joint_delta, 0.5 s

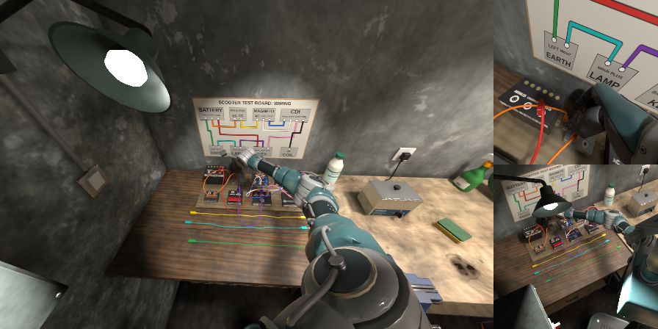R joints 43 48 -45 61 44 -42 57, 687 -413 88, 23 27 -94, 79 -62 1, 10, tips 14 29 125, 15 65 126, 6 44 74, -9 40 66, -21 39 60. Torso joints 838. Base. Camera 119 -59 717, 58 -47 -66, -63 -77 0

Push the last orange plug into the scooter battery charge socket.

R498492486480499526519501t500500500i500500500m500500500r500500500l500501500 T501 B500500500
